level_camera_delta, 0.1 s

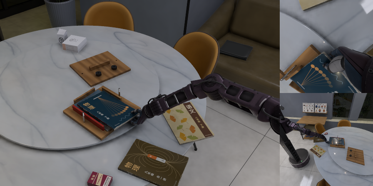R -21 975 1043, -78 19 59, 16 98 -12, 2, tips 15 43 101, 17 58 105, 3 56 105, -11 55 102, -23 55 92. Base. Camera 1020, 1 63 77, 100 -2 0

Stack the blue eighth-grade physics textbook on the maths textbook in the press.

R500500499499500500498t502508496i500495500m501496499r500498500l500499500 B500500500
